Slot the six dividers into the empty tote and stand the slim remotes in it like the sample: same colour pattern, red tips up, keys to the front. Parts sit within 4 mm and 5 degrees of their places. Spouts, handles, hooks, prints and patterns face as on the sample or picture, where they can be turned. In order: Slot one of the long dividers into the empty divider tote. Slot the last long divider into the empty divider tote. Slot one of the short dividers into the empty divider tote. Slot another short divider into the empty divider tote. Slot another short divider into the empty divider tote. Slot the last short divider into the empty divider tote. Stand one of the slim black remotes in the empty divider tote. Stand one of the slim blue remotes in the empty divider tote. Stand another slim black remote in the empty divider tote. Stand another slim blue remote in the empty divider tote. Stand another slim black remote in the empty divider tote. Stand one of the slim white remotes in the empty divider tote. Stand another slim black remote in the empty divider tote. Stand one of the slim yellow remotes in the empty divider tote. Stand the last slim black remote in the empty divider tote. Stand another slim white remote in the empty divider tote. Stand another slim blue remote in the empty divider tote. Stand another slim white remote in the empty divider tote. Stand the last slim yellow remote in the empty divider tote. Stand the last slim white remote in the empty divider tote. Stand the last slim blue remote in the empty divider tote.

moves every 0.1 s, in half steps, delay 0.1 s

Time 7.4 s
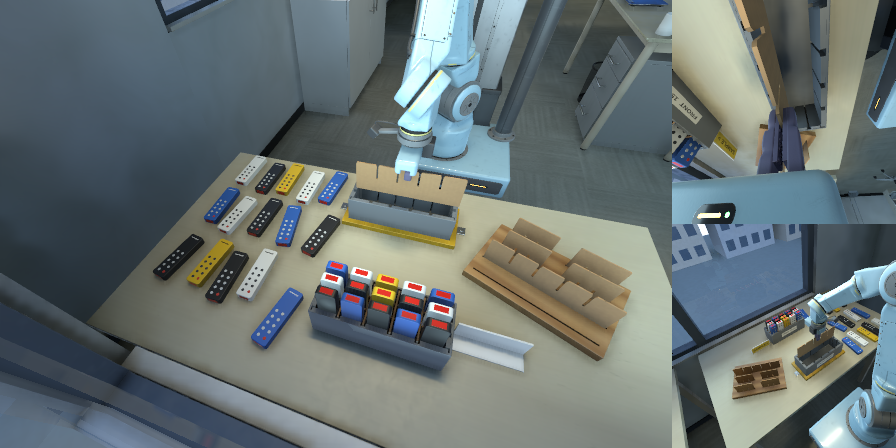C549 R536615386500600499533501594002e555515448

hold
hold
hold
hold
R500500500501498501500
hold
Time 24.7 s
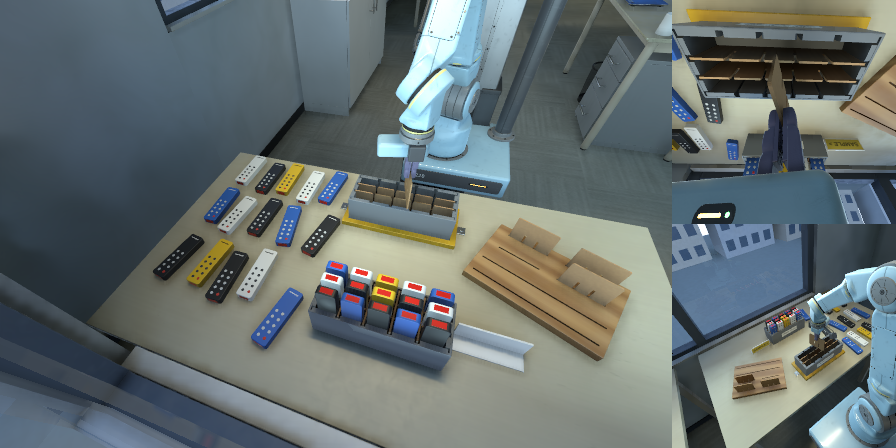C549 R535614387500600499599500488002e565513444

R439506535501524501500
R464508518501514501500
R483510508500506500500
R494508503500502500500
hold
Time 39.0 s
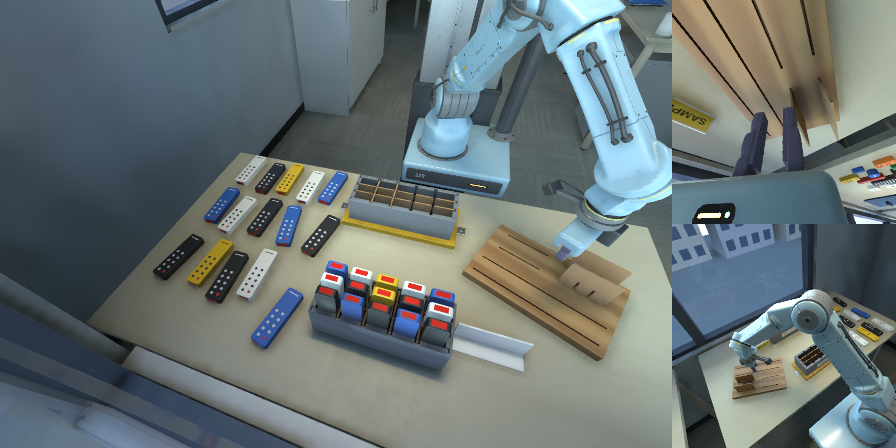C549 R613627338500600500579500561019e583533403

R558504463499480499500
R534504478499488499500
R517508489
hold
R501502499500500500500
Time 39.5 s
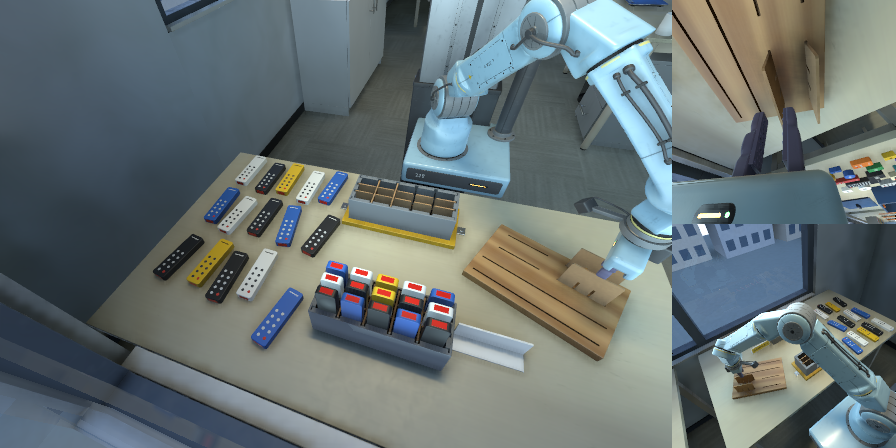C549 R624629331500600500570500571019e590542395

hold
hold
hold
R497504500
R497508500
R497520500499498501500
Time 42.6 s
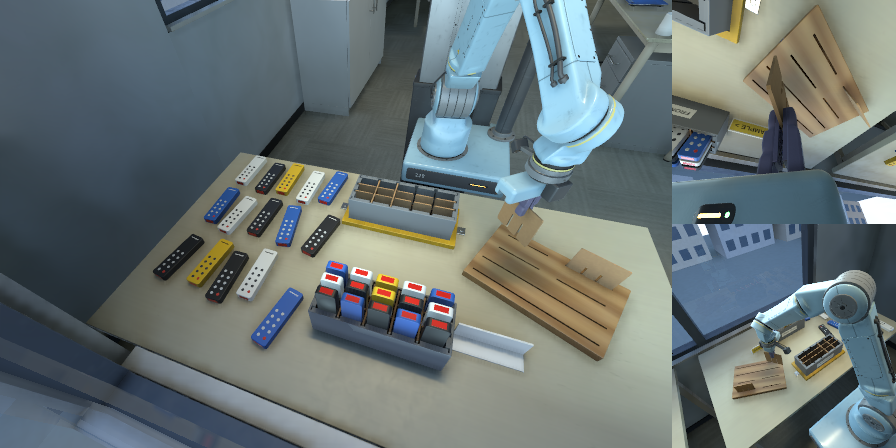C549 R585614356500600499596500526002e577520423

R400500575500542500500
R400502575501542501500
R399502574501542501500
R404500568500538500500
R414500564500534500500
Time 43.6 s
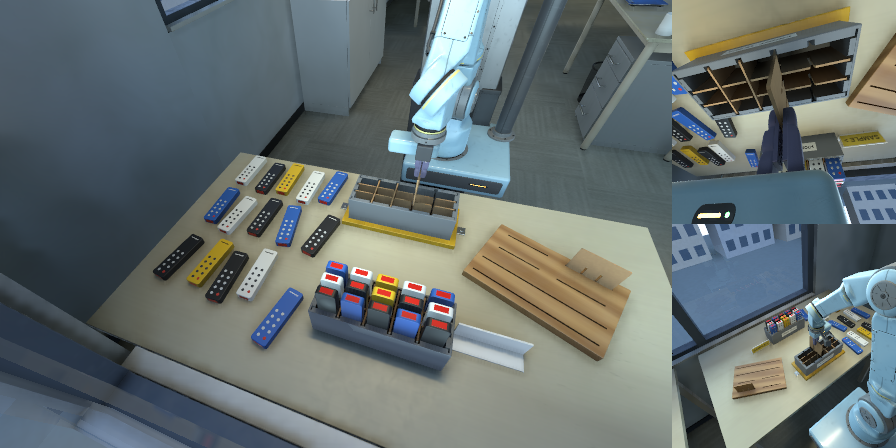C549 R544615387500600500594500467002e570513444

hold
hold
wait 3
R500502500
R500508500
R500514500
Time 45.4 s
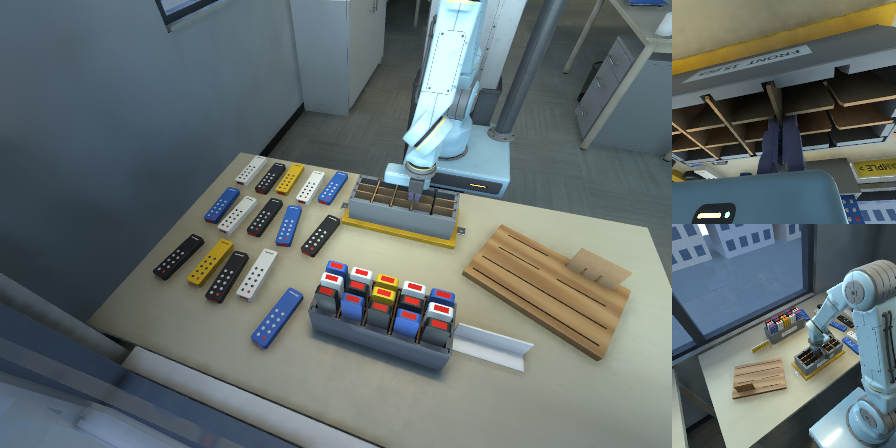C549 R543638388500600500595500467002e561519429

hold
hold
R501504501500500500510
R503504500500500500507
hold
R503496497
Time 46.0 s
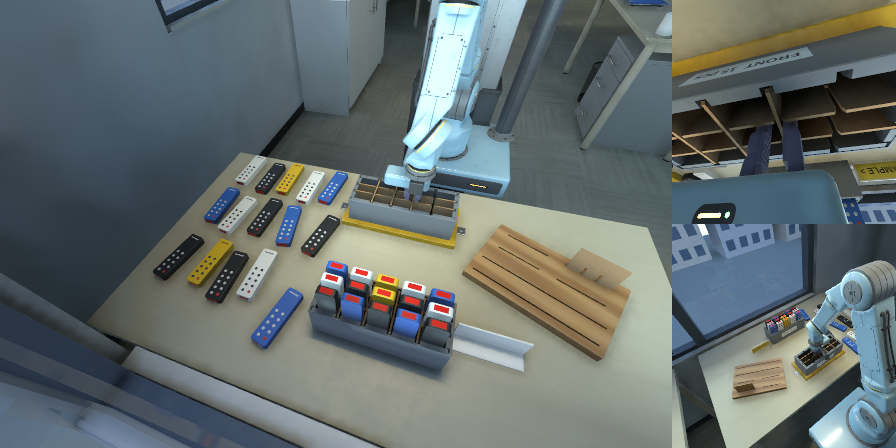C549 R544639388500600500594500467016e561520428

R501490499
R500480500
R500460500
R504446499
R513450493500496500500
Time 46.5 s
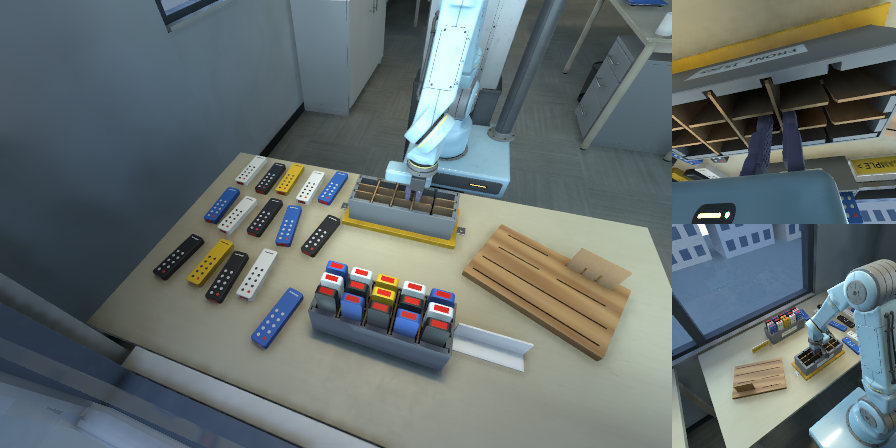C549 R544634387500600500594500467013e563518431

R527464485500490500500
R553484471501480499500
R578496457500472500506
R595502446500466500500
R605502442500462500500
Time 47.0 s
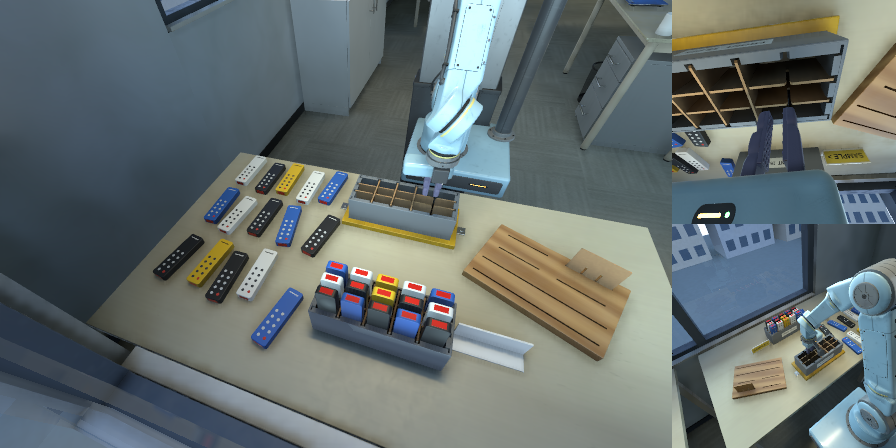C549 R555626381500600500598500480014e569516434

R610504441500460500500
R610504441500460500500e520518455
R610504441500460500500
R610502441500460497500
R612502441499460499500
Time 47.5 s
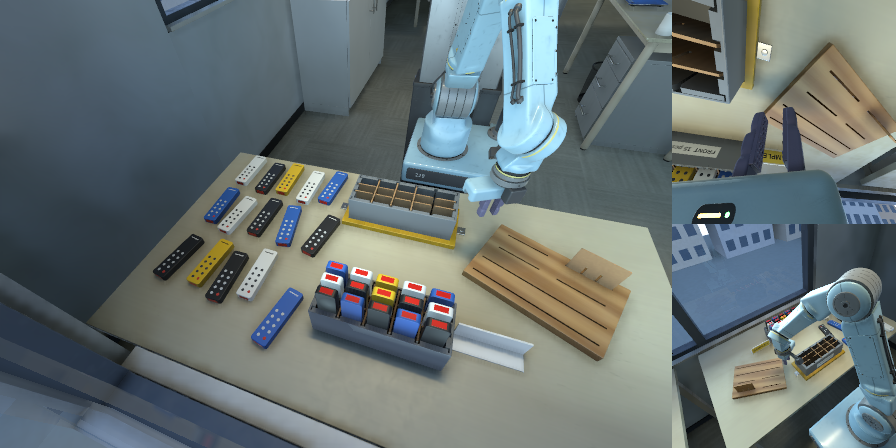C549 R584627365499600500598501517019e576520423

R610502441500460500500
R610504441500460500500
R607504443499460499500
R603502445499462499500
R595502449500466500500
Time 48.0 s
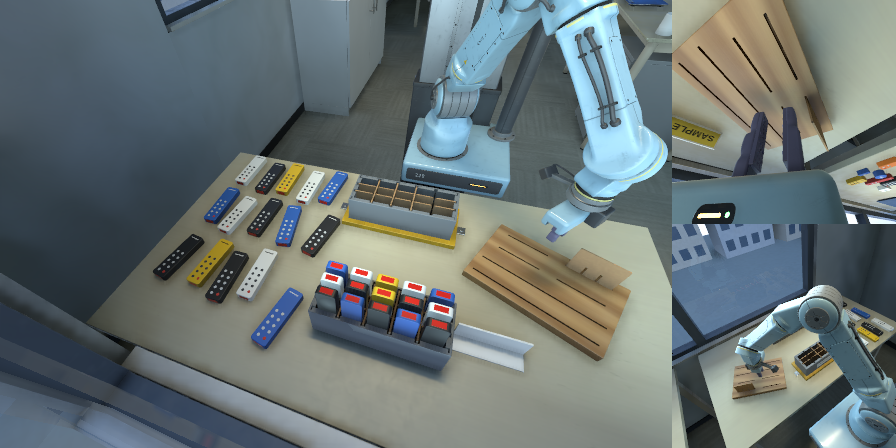C549 R614628349500600500585500553019e586529408

R575504460500474500500
R556506471499480499500
R530506482499488499500
R514508492
R504504499500498500500
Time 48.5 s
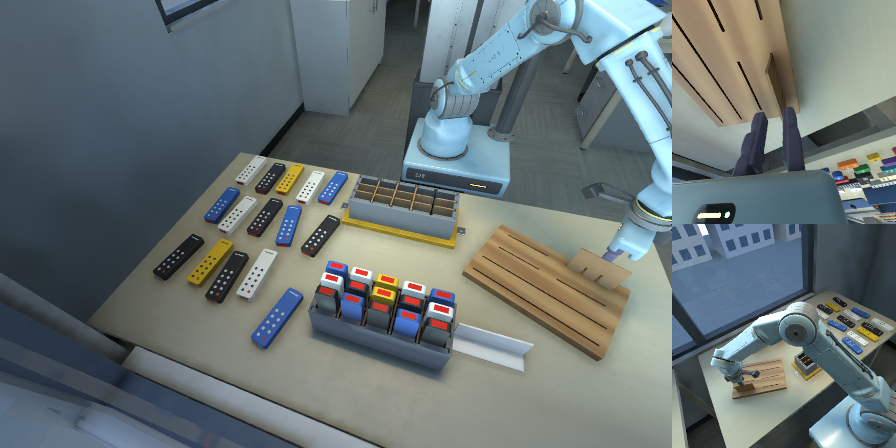C549 R632629340500600500570500571019e594538399

hold
hold
R499500499
hold
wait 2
R500504500
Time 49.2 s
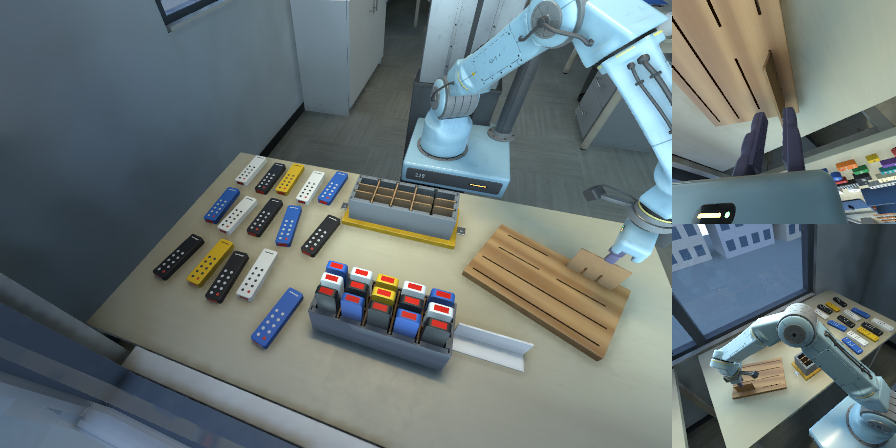C549 R633629339500600500570500572019e594538398

R500508500
R499520499
R497530500
R494536497
R493532493
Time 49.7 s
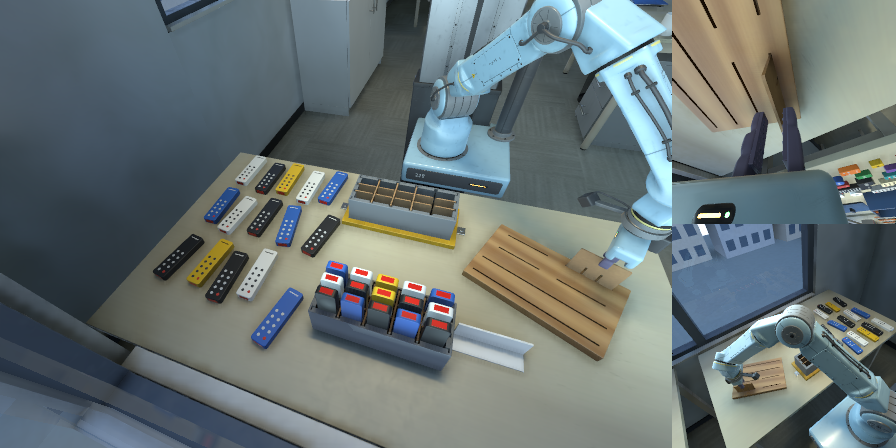C549 R632634339500600500570500572019e595540397

R493524493
R496512496499502501481
hold
R499498499499500499500
R499498499
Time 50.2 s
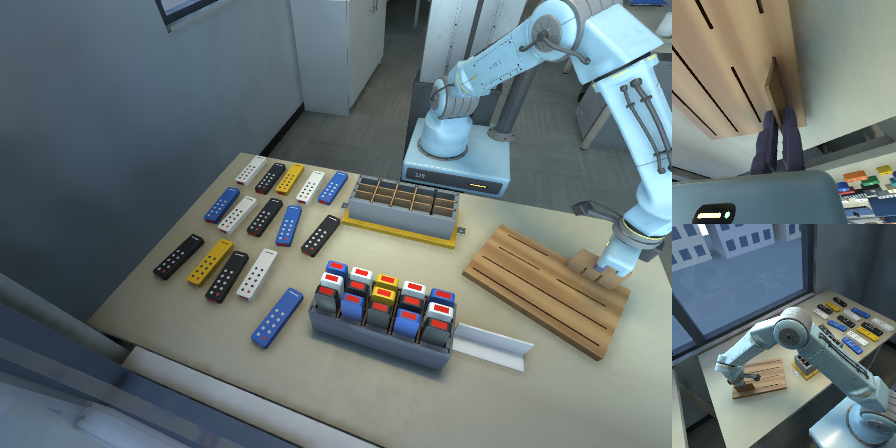C549 R631638338499600500570501571003e595542394

R500498500500500500500
hold
hold
R499494499
R500482500
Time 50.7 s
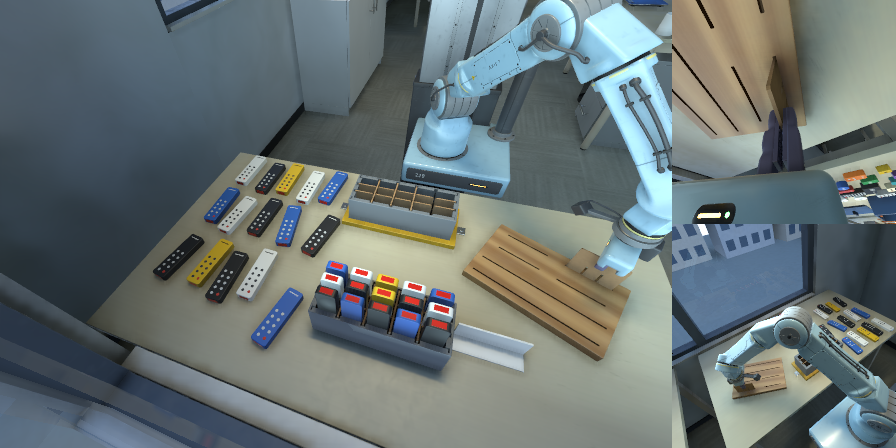C549 R631638338500600500570500571002e595542394

R500456500
R499432501
R491414506500504500500
R480412511500508500500
R456430526500518500500
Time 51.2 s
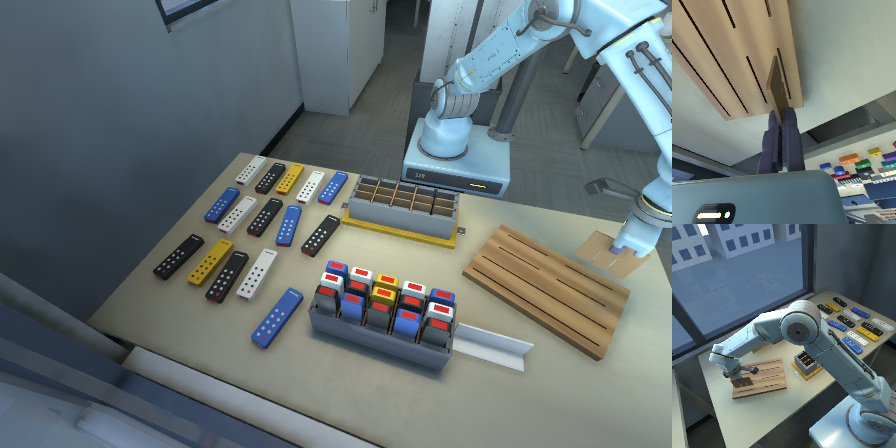C549 R630622338500600499572501570002e593536400

R432454542501530499500
R407478554501538499500
R395494561501544501500
R390500565501546501500
R390500565500546500500
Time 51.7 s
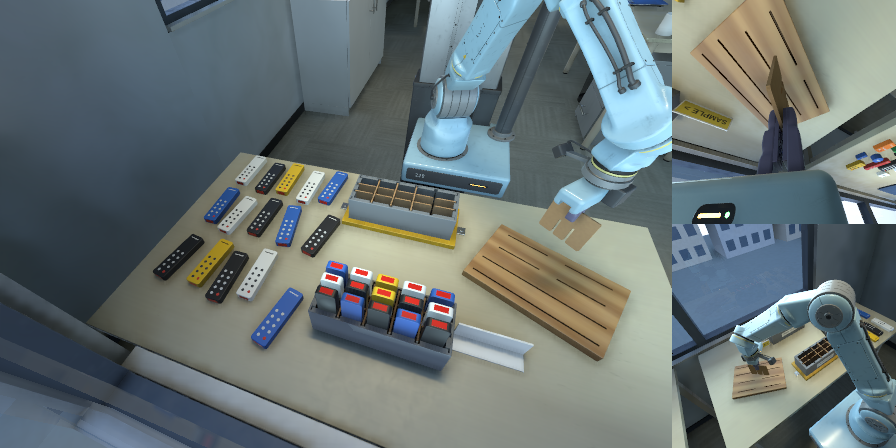C549 R607613352500600500590500543002e584523416

R387500565500546500500
R386500566501548501500
R389500566501548501500
R390500565500546500500
R395500564500544500500
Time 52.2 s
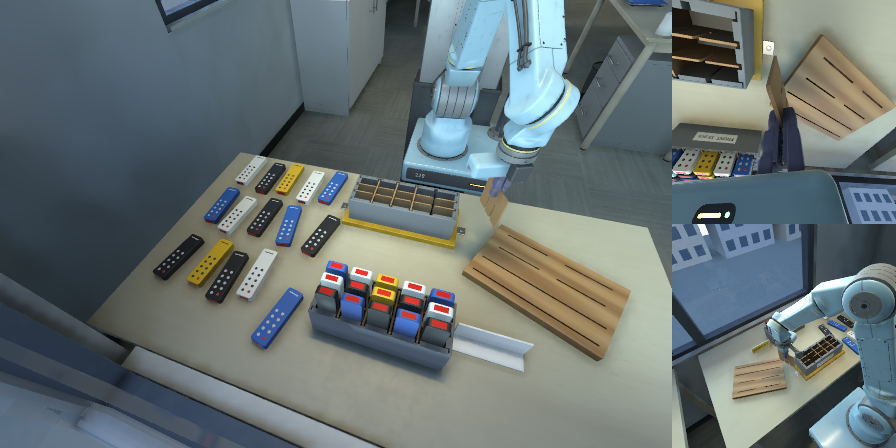C549 R577614370500600500600500500002e577515434

R402500560501540501500
R422502546501532501500
R443506533500524500500
R466510519500516500500
R484510510
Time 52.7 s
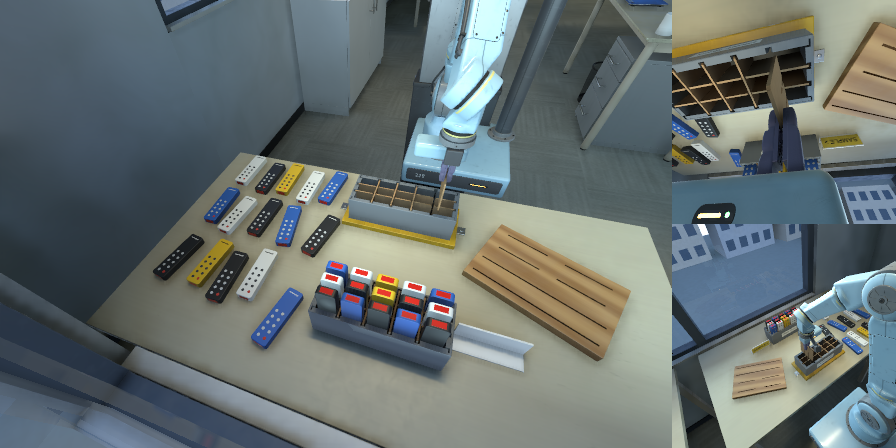C549 R556615383500600500595500469002e573512443

R494508503
hold
hold
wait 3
R500502500
R499506501503502500500
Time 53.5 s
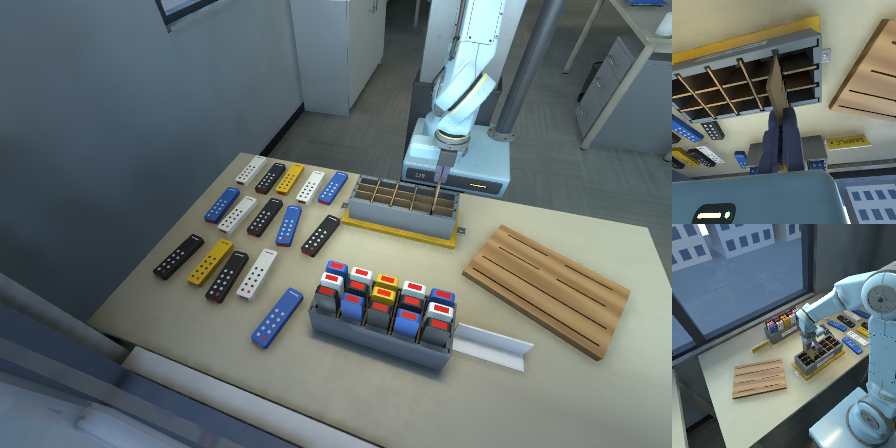C549 R555616383500600500595500468002e572513443

R499514501
R500528500
R500540500
R500550500
R500560503
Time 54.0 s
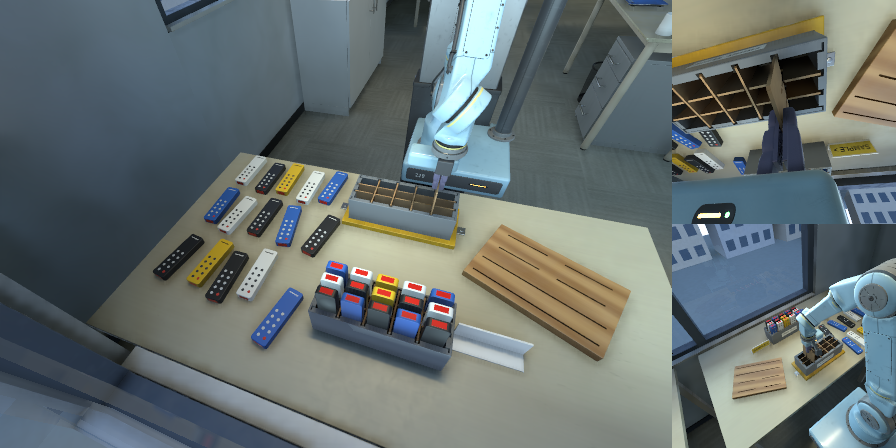C549 R555623383500600501594500467002e571514439

R501564501
R500560500
R500550500
R500538500
R500522500
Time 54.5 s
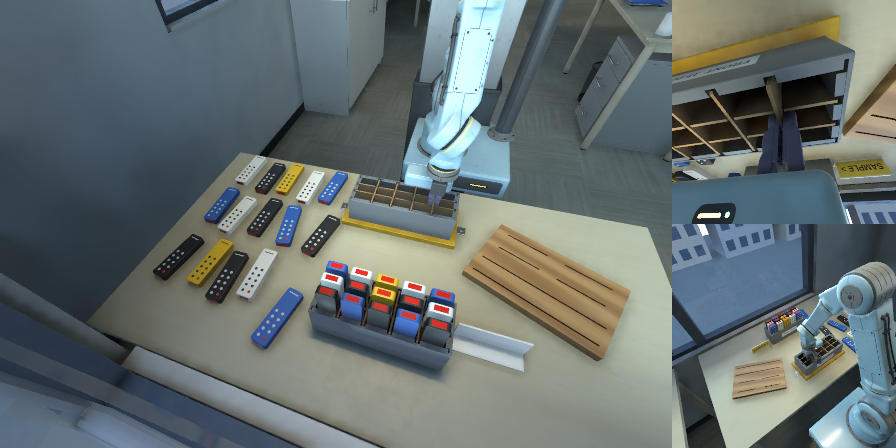C549 R555637384500600501594500467002e567519428

R500512500
hold
hold
R500504500500500500510
R503504500500500500507
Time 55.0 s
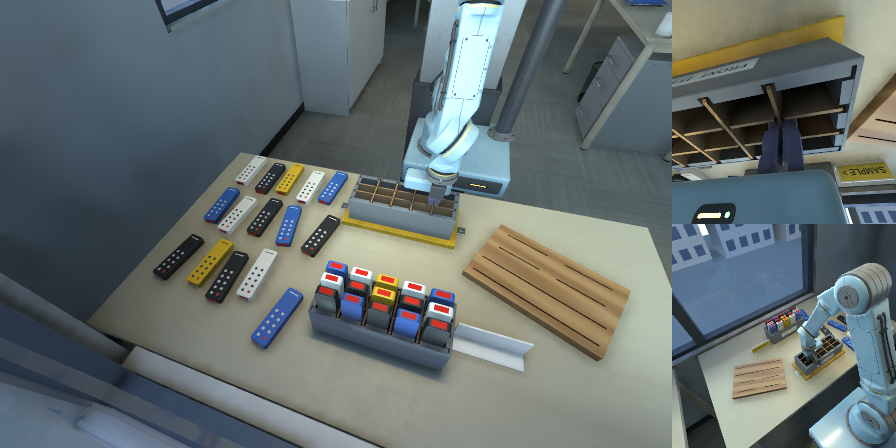C549 R555639384500600500594500467002e566520426

R504502499
R504496499
R501490499
R501482501
R501464504
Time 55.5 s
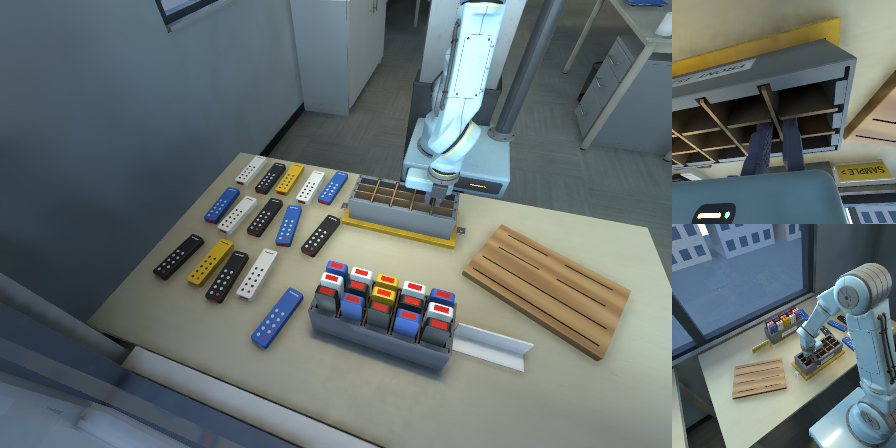C549 R555638383500600501594500467013e567520426

R501448504500498500500
R500448503499492504500
R499460501496484510500
R494476500494470517500
R490490498491460523500
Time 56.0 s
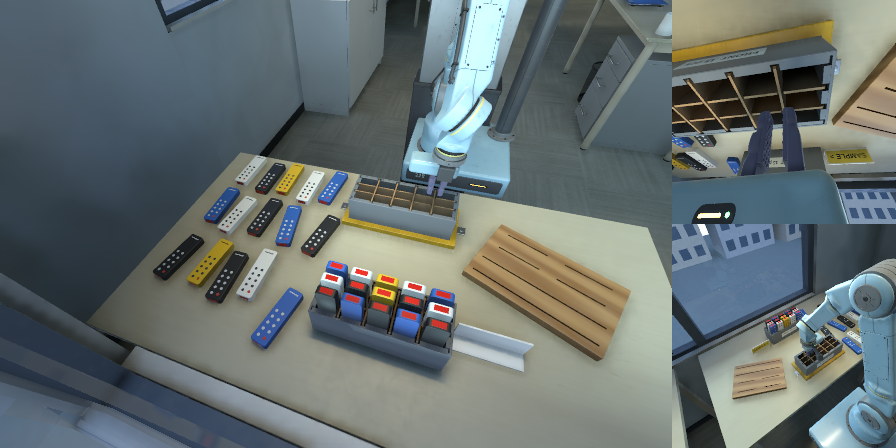C549 R555627384495600498597505475013e571515436

R490494496488454525500
R490494496487450524537
R490494496488448522500
R490494496488448522500
R490492496487446521500
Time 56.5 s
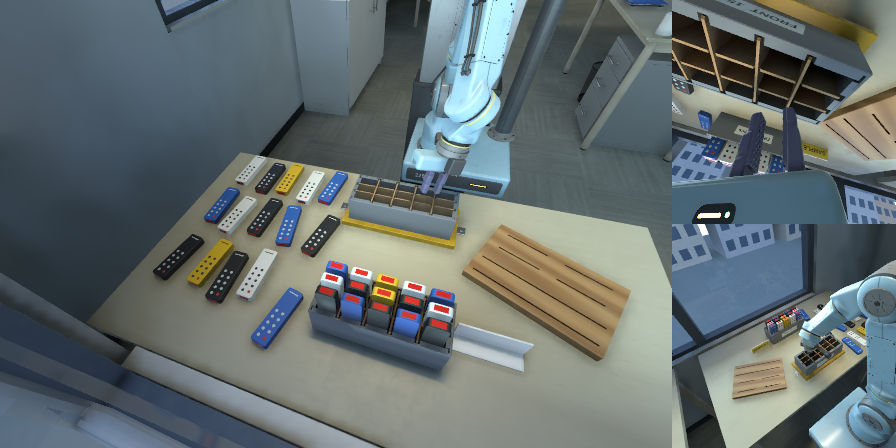C549 R552625383477596481595526519027e575513441

R492492494487446518500
R493494496490450515500
R493494496490454513500
R494494497493462510500
R496496499496472507500
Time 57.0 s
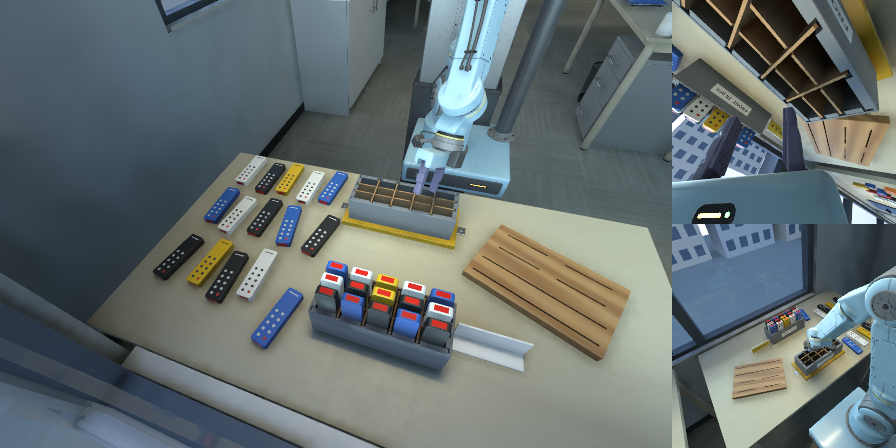C549 R550623382478589460572543555050e578511446

R496496499496480504500e514500500
R497496500496482504500
R499496499497480506500e514500497
R496496499497480506500
R497496497496472504500
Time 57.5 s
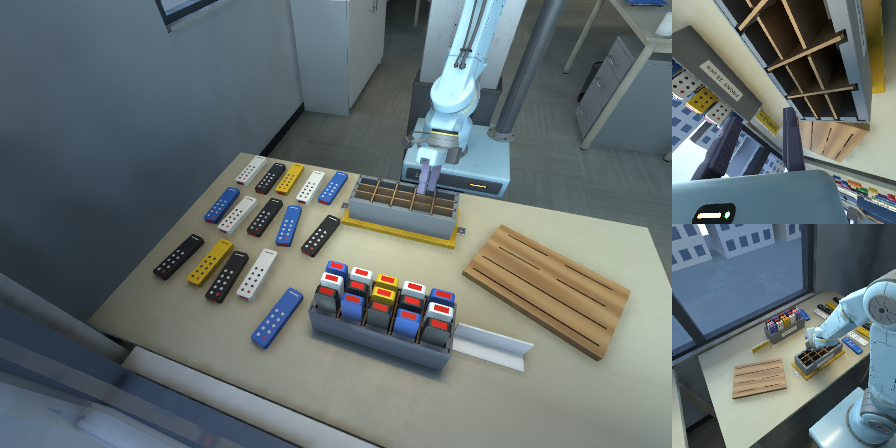C549 R550622382483587453557548567050e581511446

R494494497494456506500
R494494497496446507500
R494494497497442508500
R494494500500442508500
R496494501503444509500
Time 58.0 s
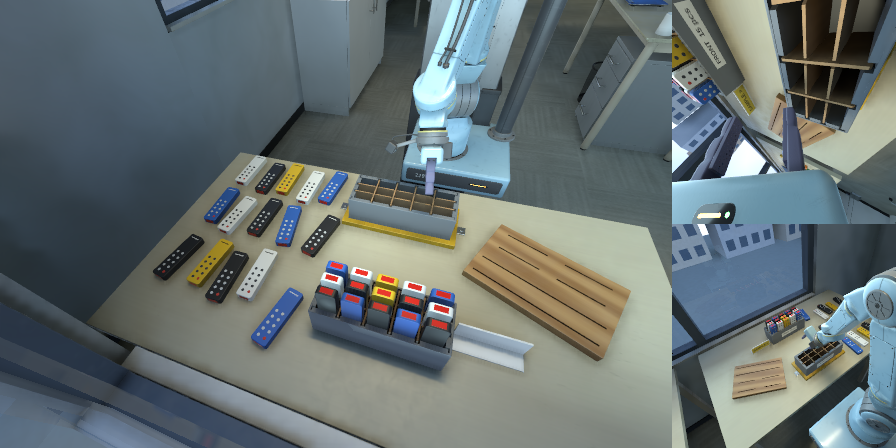C549 R548621381500584446519553583050e578511445

R496494501503442509500e495506480
R494496503506442509500
R496496504510444510500
R496496504514446511500
R494498503517446512500
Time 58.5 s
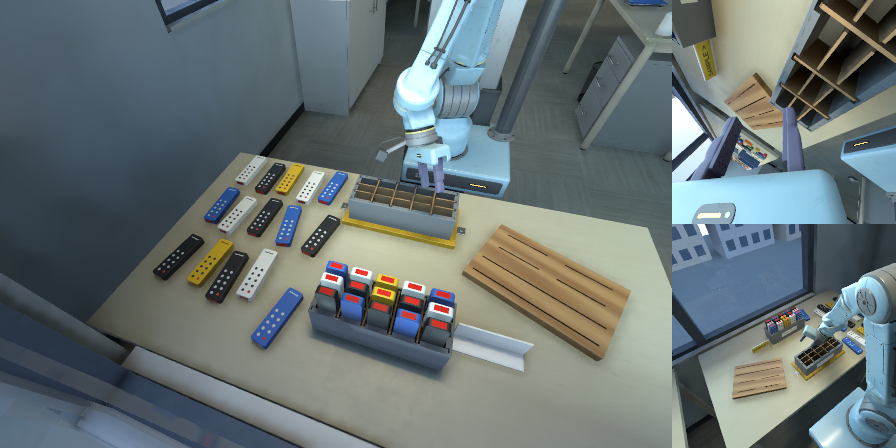C549 R547619382519588457468547582050e577513441

R493498504520446512500
R493498507522446512500
R494496506525448514500e517512463
R494498506527452516500e523514461
R493498507529452516500e525516462
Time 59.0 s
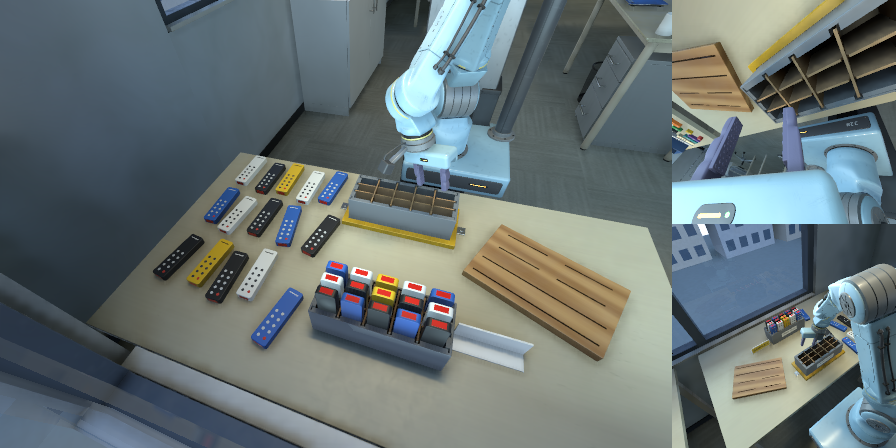C549 R545618383522597487426525563050e578515433

R491498508529458516500
R491500506528464515500
R494514503522474512500
R496532501515484507500
R500536503510490504500
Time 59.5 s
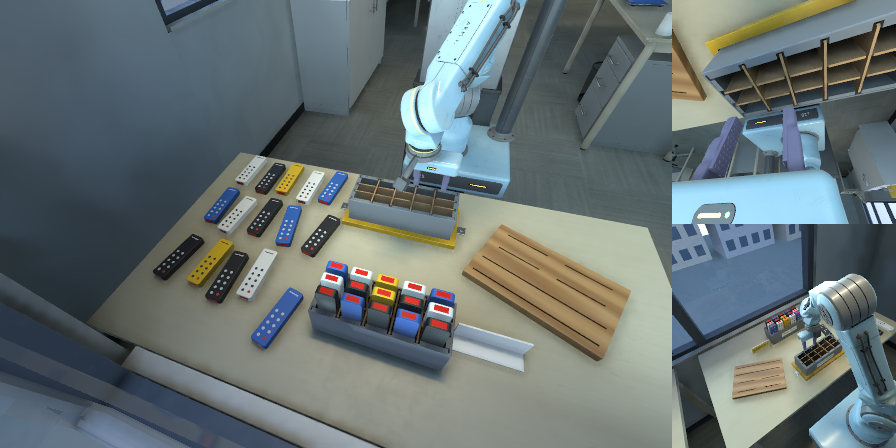C549 R543620385509598516408502538050e584520423

R500526503
R499514501
hold
hold
R501500499
B500498500
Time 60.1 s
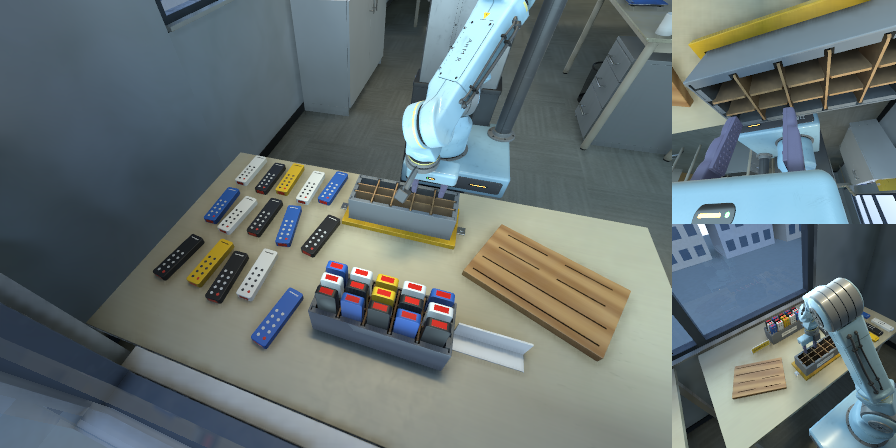C549 R543625385507598519407500536050e584523418

B500492500
B500483500
B500474500
R499500501 B500467500
B500460500
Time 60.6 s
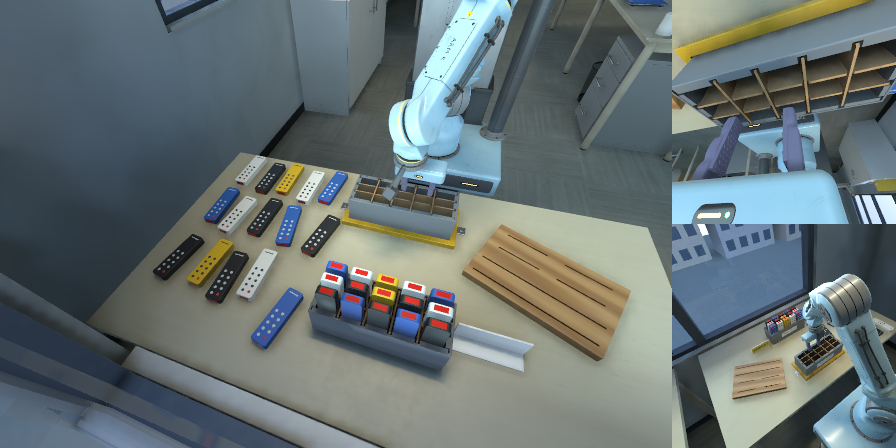C549 R536625388507598519407500536050e578523420

B500453500
B500447500
B500442500
B500437500
B500435500
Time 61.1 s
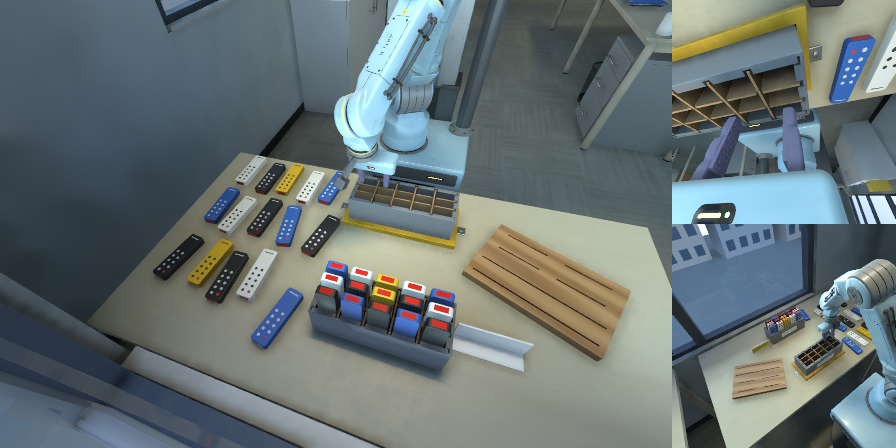C549 R509625397507598519407500536050e553523429

B500433500
B500433500
B500432500
B500432500
B500434500
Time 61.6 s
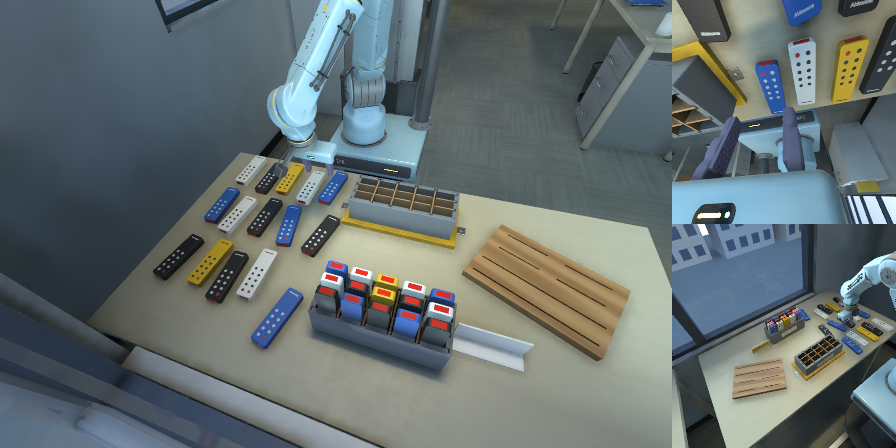C549 R474625409507598519407500536050e519523441

B500438500
B500442500
B500447500
B500452500
B500458500
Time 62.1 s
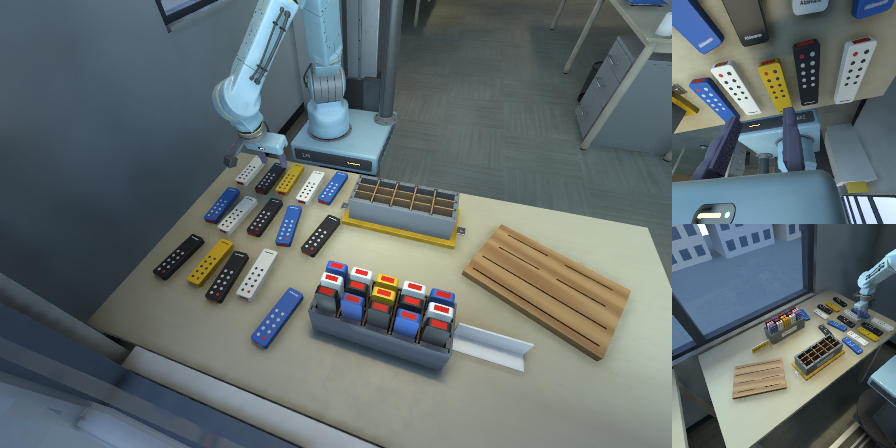C549 R444625420508598519407500536050e488523452

B500465500
B500473500
B500482500
B500491500
hold
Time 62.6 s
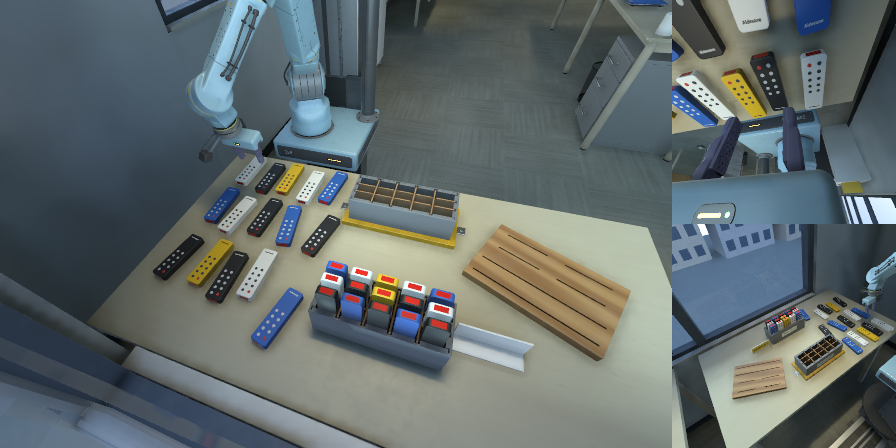C549 R430625425508598519407500536050e471523458

hold
R500504500
R500512500
R501528499
R503544497
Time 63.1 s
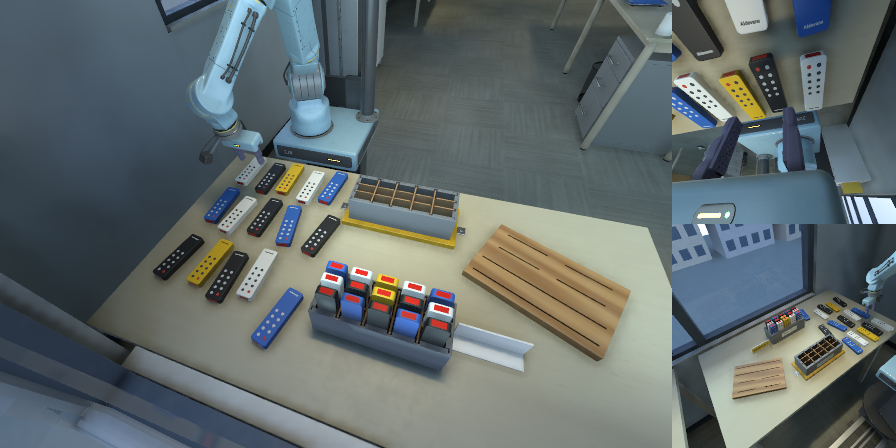C549 R430627425507598519407500536050e471523457

R503558497
R504564499
R506556497
R503544497
R501526499
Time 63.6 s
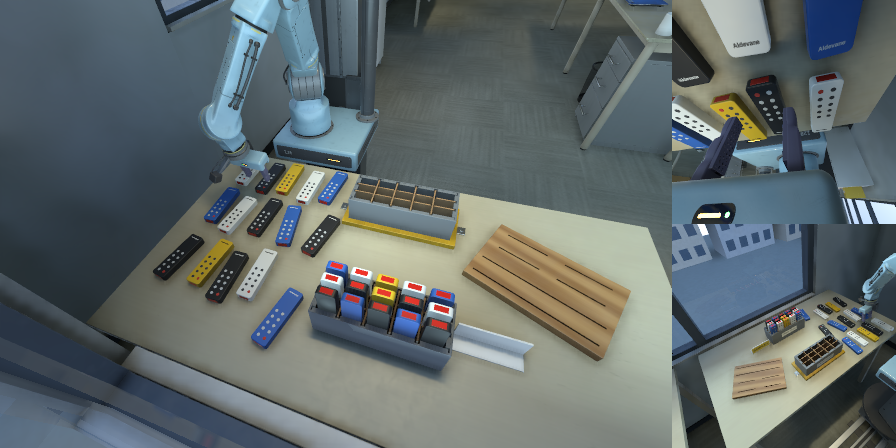C549 R431642424507598519407500536050e469530447

R500512500
R501504501
hold
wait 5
R497500500
hold
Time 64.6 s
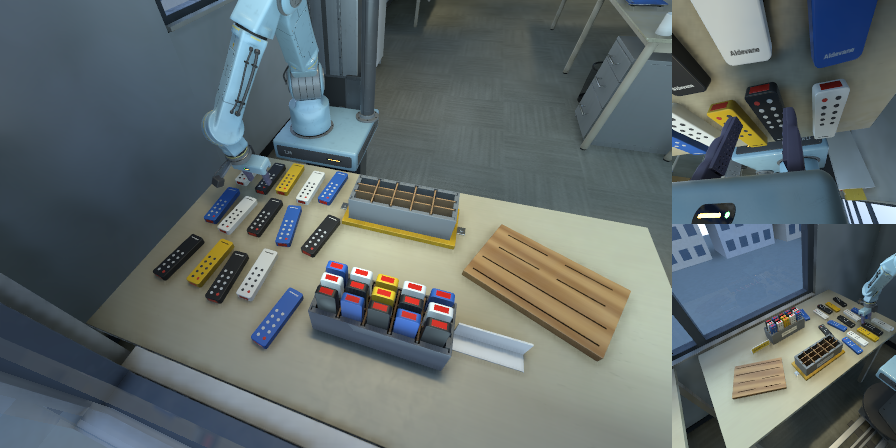C549 R431645424507598519407500536050e469532445

hold
hold
R500504500
R501508499
R501518499
R501528499
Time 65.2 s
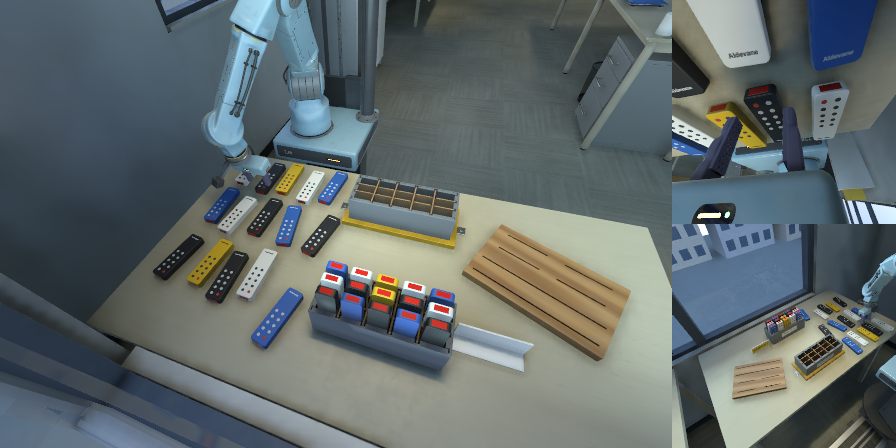C549 R431645424507598519407500536050e468532444

R501532499
R504530499
R504520499
R503510497499500499460
R501502499499500499460
